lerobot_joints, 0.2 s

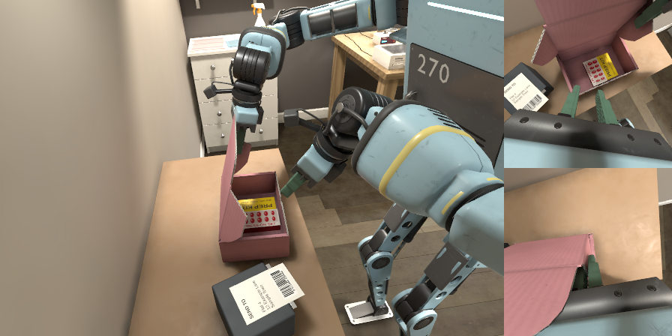R joints 85 38 -81 102 65 -83 68, 506 -164 163, 25 3 -97, -6 -100 -4, 4. L joints 84 34 -86 122 50 -71 45, 429 40 185, 41 -33 -85, -69 -72 -5, 30. Torso joints 501. Base. Camera 584 481 579, -14 -79 -60, -97 22 -6
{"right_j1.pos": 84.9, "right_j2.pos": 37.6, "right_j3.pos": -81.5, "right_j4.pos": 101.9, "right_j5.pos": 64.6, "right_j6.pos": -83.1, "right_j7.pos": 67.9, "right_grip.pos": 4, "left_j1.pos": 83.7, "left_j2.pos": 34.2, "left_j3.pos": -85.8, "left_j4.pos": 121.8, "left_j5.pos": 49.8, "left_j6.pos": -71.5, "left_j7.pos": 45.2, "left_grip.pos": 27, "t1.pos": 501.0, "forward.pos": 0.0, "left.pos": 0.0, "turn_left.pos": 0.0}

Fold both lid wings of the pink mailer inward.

{"right_j1.pos": 85.4, "right_j2.pos": 36.2, "right_j3.pos": -80.4, "right_j4.pos": 98.0, "right_j5.pos": 68.5, "right_j6.pos": -84.3, "right_j7.pos": 66.3, "right_grip.pos": 4, "left_j1.pos": 89.4, "left_j2.pos": 37.3, "left_j3.pos": -84.3, "left_j4.pos": 117.7, "left_j5.pos": 60.6, "left_j6.pos": -72.5, "left_j7.pos": 32.3, "left_grip.pos": 27, "t1.pos": 500.9, "forward.pos": 0.0, "left.pos": -0.2, "turn_left.pos": 0.0}
